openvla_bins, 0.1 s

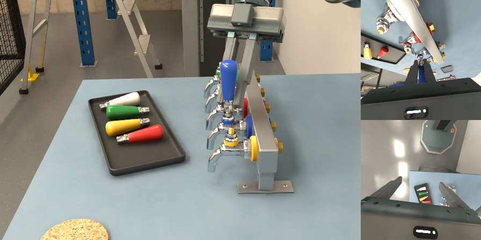R -160 -436 1028, 4 87 49, 99 2 -11, 128. L 87 -36 797, -22 96 -14, 91 15 -39, 18. Camera 471, -4 -87 -48

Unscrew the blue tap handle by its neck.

128 128 128 128 128 128 255 126 128 128 127 100 113 14
